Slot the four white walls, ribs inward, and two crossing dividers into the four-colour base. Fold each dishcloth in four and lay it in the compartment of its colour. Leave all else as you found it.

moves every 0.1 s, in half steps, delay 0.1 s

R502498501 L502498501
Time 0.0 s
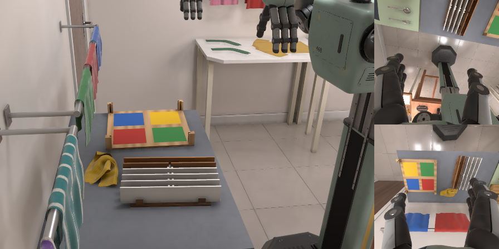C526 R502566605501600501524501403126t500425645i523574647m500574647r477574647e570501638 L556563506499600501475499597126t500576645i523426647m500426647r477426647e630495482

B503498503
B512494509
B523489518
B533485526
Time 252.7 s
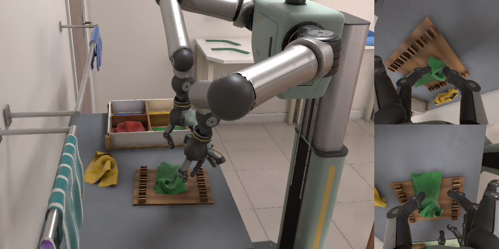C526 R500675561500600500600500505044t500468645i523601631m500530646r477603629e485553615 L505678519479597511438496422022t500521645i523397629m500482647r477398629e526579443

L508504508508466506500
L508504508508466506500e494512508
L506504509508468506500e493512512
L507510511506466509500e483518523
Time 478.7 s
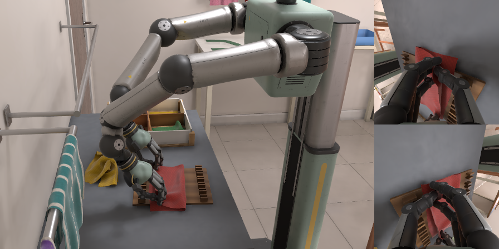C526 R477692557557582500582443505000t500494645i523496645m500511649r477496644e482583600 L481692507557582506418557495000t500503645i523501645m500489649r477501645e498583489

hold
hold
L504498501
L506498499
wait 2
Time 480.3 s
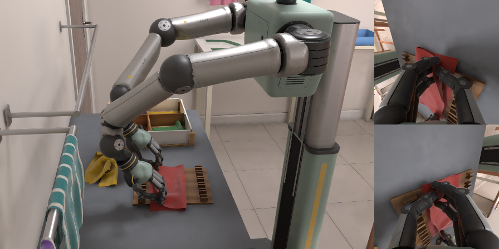C526 R477692557557582500582443505001t500492644i523503646m500511648r477503646e482583600 L481691507557582506418557495000t500506645i523494645m500488648r477495646e498583488

R500496502t500490500 Lt500512500m500493499
R500494502 L502494501502500500500t500505500m500497500
R500496502t500496500 L500494502
R500496502
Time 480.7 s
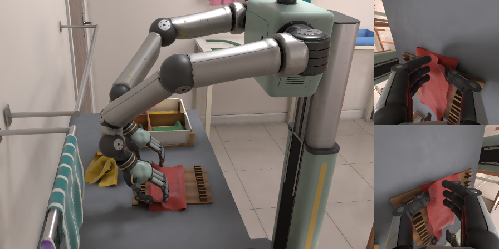C526 R477692557557582500582443505023t500480644i523519646m500520647r477520647e482583600 L481691507557582506418557495025t500522645i523480646m500479646r477480647e498583489

L502496501
R502496501t500499501 L502496501
R500496502 L500496500
R499494502 L498494500
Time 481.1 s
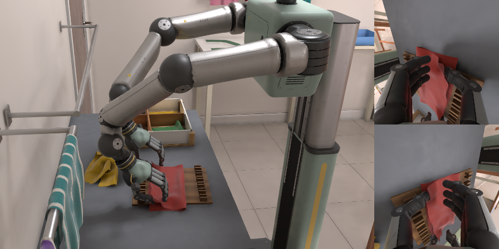C526 R476691557557582500582443505026t500477645i523521647m500521647r477521647e482582600 L481690507557582507418557496026t500523645i523479646m500479647r477479647e498583489

R496494501499502502500 L494492501499500502500
R492492502499502506500t500501500 L490492502499500506500
R488488503500500508500 L486490501500500508500
R488484501500500510500 L484482500498500511500
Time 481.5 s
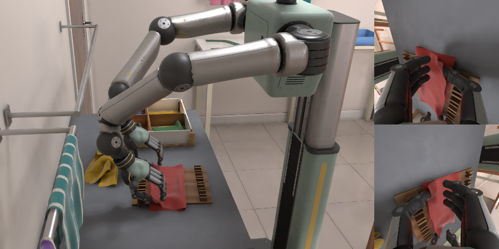C526 R475690557555583499583445504026t500477645i523521647m500521647r477521647e482581601 L479690507555583507417555496026t500523645i523479646m500479647r477479647e498582489

R487480499499500515500 L484478500499500515500
R496476501498500519500 L492476500500500518500
R504470501499500523500 L502472501499500523500
R511468502499500523500 L507468503499500523500
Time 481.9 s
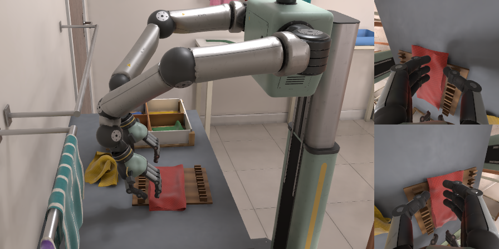C526 R472687557548588499588452505026t500477645i523521647m500521647r477521647e480576606 L475686506548588506412548495026t500523645i523479646m500479647r477479647e499576482

R513468501499500523500 L507468503499500523500
R515470501499500523500 L511470502499500523500
R518474500497500523500 L515474505501500522500
R523476501497502521500 L521474503503500522500
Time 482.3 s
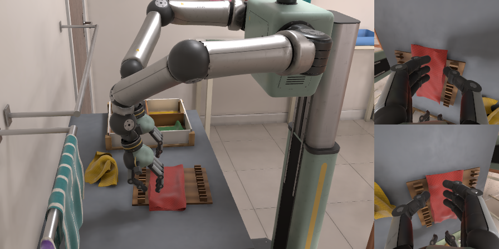C526 R474680557530595498595470505026t500477645i523521647m500521647r477521647e479568615 L476679507530595505405530495026t500523645i523479646m500479647r477479647e505568468

R527476500495502522500 L526476504503498522500
R531476499495500522500 L530478505503498522500
R529478499494500520500 L528480506505500521500
R525482500496500517500 L526482504504500518500
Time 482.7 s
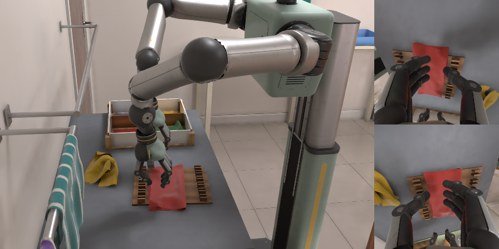C526 R478675556513599494599487505026t500477645i523521647m500521647r477521647e479563622 L480675507513599506401513495026t500523645i523479646m500479647r477479647e513564456

R521488501497500513500 L519486504503500514500
R515490501498500509500 L515488503502500510500
R513492501497500507500 L511492504502500508500
L507496504
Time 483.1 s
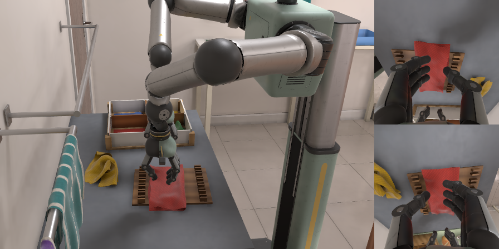C526 R482673556503600492600497505026t500477645i523521647m500521647r477521647e479560625 L484672508502600509400502495026t500523645i523479646m500479647r477479647e519562449

hold
L502498501
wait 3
Lt500503501i500495501m500498501r500496501
Lt500515504i500481503m500485504r500481503
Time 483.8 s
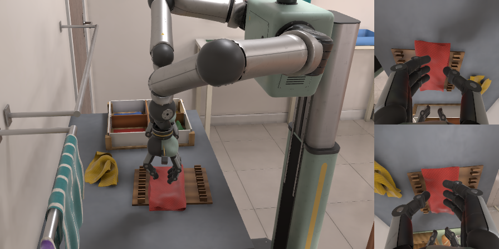C526 R483672556501600491600499505026t500477645i523521647m500521647r477521647e479560625 L485671508500600509400500495026t500523645i523479646m500479647r477479647e520562448

Lt500531505i500451500m500466504r500454502
Lt500544501i500437491m500455500r500432488
Lt500541496i500444484m500462496r500445484
Li500463482r500470485
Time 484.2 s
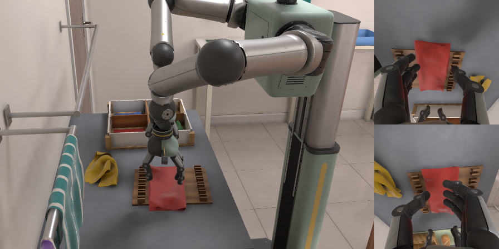C526 R483672556501600491600499505026t500477645i523521647m500521647r477521647e479560625 L485671508500600509400500495081t500548651i523436649m500449652r477435650e520562448

Lt500515495i500483489m500490497r500487491
Li500490492r500489491
Lt500503499i500495496
Rt500497501i500504501m500502501r500504501
